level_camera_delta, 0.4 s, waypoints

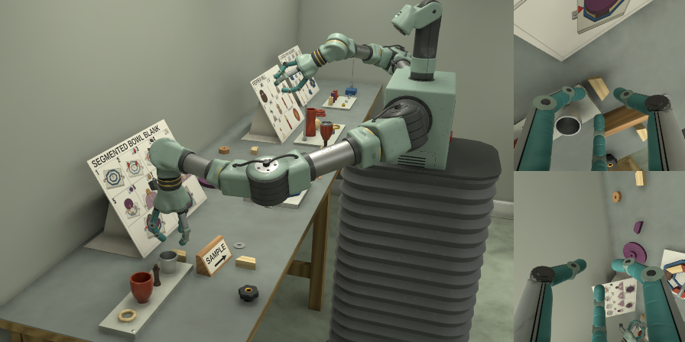R 91 438 1966, -80 58 15, 26 57 -77, 44, tips 0 -30 147, 26 15 147, -26 15 146. L -206 699 1290, 3 99 10, 34 -10 93, 48, tips 0 32 147, 28 -16 147, -27 -16 147. Base. Camera 778, 1 37 93, 100 -1 0

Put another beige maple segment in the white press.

R500500500500500500501t500499500i500501500m500500500 L500538500500499500501t500500500i500500500m500500500 B500500500
